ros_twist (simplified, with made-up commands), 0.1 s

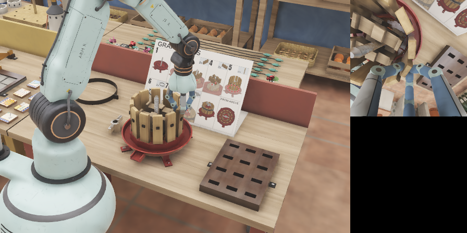R 363 -190 184, 1 2 -100, 1 -100 -2, 8, tips 0 -18 146, 7 6 143, -7 6 143. Base. Camera -660 -647 946, 74 35 -58, 44 -90 2

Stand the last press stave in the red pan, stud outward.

twist: {linear: {x: 0.000, y: 0.000, z: 0.000}, angular: {x: 0.00, y: 0.00, z: 0.00}}
gripper: {position: 0.000}
thumb: {thumb_x: 0.000, thumb_y: -0.110, thumb_z: 0.055}
index: {index_x: 0.030, index_y: 0.056, index_z: 0.025}
middle: {middle_x: -0.025, middle_y: 0.051, middle_z: 0.020}
cmd_vel: {linear: {x: 0.000, y: 0.000}, angular: {z: 0.00}}
